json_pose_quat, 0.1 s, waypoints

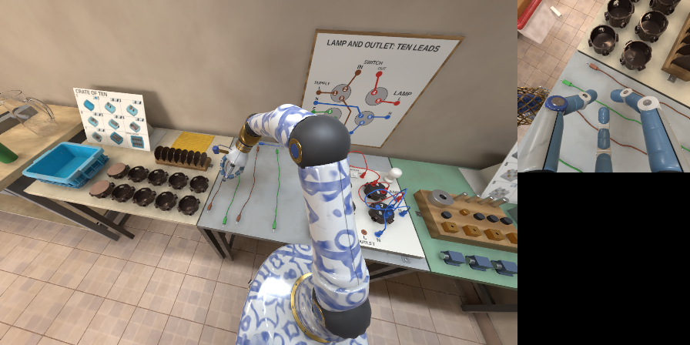R 411 384 151, -29 44 -85, 95 5 -30, 24, tips 0 -20 147, 17 10 147, -17 10 147. Base. Head 12 52. Camera 14 166 716, 61 12 -78, 20 -98 0
{"arm": {"position": [0.411, 0.384, 0.151], "rotation": [0.272, -0.687, -0.672, -0.053], "gripper": 0.024, "thumb": [0.000, -0.020, 0.147], "index": [0.017, 0.010, 0.147], "middle": [-0.017, 0.010, 0.147]}, "base": [0.000, 0.000, 0.000], "head": [0.202, 0.900]}

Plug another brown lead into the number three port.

{"arm": {"position": [0.376, 0.356, 0.141], "rotation": [0.276, -0.673, -0.679, 0.100], "thumb": [0.000, -0.021, 0.147], "index": [0.018, 0.010, 0.146], "middle": [-0.018, 0.011, 0.147]}}
